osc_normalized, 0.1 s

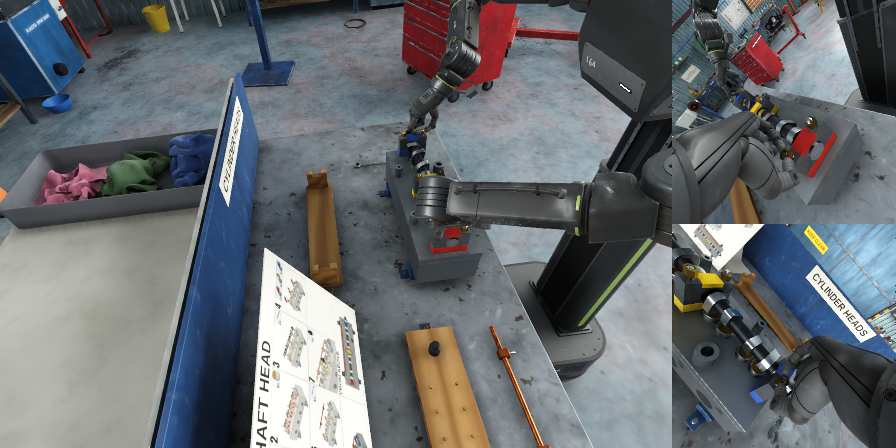R 446 -178 182, 0 0 -100, 98 20 0, 4, tips 14 27 90, 16 51 91, 5 36 55, -8 34 50, -18 34 45. L 501 178 182, 0 0 -100, 35 94 0, 4, tips 16 -27 90, 15 -51 91, 5 -36 55, -8 -34 50, -18 -33 45. Base. Camera 710 673 773, 0 -68 -73, -99 9 -9

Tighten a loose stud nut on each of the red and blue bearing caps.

[-0.006, 0.004, 0.000, -0.002, -0.002, 0.266, 0.80, 0.003, -0.012, 0.000, 0.003, 0.014, 0.000, 0.000, 0.000, 0.000, 0.000, 0.000, 0.000, 0.000, 0.000, 0.000, 0.000, 0.004, 0.001, -0.001, -0.007, 0.268, 0.80, 0.000, 0.010, 0.000, -0.004, -0.013, 0.000, 0.000, 0.000, 0.000, 0.000, 0.000, 0.000, 0.000, 0.000, 0.000, 0.000, 0.000, 0.000]
